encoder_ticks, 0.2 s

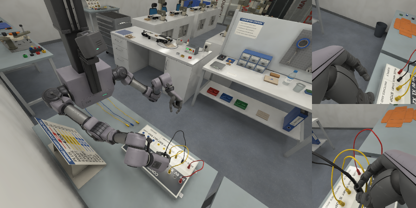R joints 67 -18 57 27 -91 27, 683 61 234, -32 63 -71, 95 27 -18, 1, tips 14 36 124, 22 59 126, 5 44 67, -12 41 59, -28 39 54. L joints 32 37 132 42 -109 90, 521 324 267, 36 -59 -72, -71 -68 20, 11, tips 15 -28 124, 22 -65 126, 5 -44 74, -11 -40 66, -27 -37 60. Torso joints 338. Base. Camera 877 -247 936, -50 54 -68, 69 72 6
2807,1841,2702,2359,1010,2353,1,14,36,124,22,59,126,5,44,67,-12,41,59,-28,39,54,2415,2465,3550,2522,809,3075,11,15,-28,124,22,-65,126,5,-44,74,-11,-40,66,-27,-37,60,338,0,0,2048

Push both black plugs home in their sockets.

2806,1841,2703,2359,1009,2353,0,16,41,122,21,54,124,5,44,67,-12,41,59,-28,39,54,2416,2465,3548,2523,810,3075,12,15,-28,124,22,-66,126,5,-43,74,-11,-40,66,-27,-37,59,338,0,0,2048
